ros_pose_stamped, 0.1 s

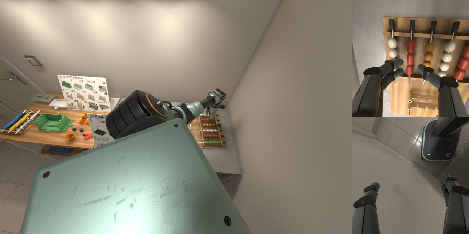R 224 -277 985, -3 -12 -99, -7 99 -12, 126, tips 0 -75 146, 12 74 147, -12 74 147. L 555 478 938, 3 8 -100, -40 -91 -8, 29, tips 0 24 146, 12 -23 147, -12 -23 147. Base. Head 66 52. Camera 84 69 1669, 25 56 -79, 91 -41 0
right_pose: {position: {x: 0.2241, y: -0.2773, z: 0.9848}, orientation: {x: 0.032, y: -0.998, z: 0.058, w: 0.017}}
right_gripper: {position: 0.1261}
right_thumb: {thumb_x: 0.0000, thumb_y: -0.0749, thumb_z: 0.1456}
right_index: {index_x: 0.0115, index_y: 0.0736, index_z: 0.1467}
right_middle: {middle_x: -0.0115, middle_y: 0.0736, middle_z: 0.1467}
left_pose: {position: {x: 0.5550, y: 0.4778, z: 0.9377}, orientation: {x: -0.977, y: 0.207, z: -0.007, w: 0.042}}
left_gripper: {position: 0.0292}
left_thumb: {thumb_x: 0.0000, thumb_y: 0.0238, thumb_z: 0.1459}
left_index: {index_x: 0.0115, index_y: -0.0226, index_z: 0.1469}
left_middle: {middle_x: -0.0115, middle_y: -0.0225, middle_z: 0.1468}
base: {forward: 0.0000, left: 0.0000, turn_left: 0.000}
head: {pan: 1.149, tilt: 0.916}

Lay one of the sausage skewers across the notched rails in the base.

right_pose: {position: {x: 0.2239, y: -0.2771, z: 0.9849}, orientation: {x: 0.032, y: -0.998, z: 0.058, w: 0.016}}
left_pose: {position: {x: 0.5549, y: 0.4778, z: 0.9376}, orientation: {x: -0.977, y: 0.208, z: -0.008, w: 0.042}}
left_thumb: {thumb_x: 0.0000, thumb_y: 0.0239, thumb_z: 0.1459}
left_index: {index_x: 0.0115, index_y: -0.0227, index_z: 0.1469}
left_middle: {middle_x: -0.0115, middle_y: -0.0221, middle_z: 0.1468}
head: {pan: 1.146, tilt: 0.916}
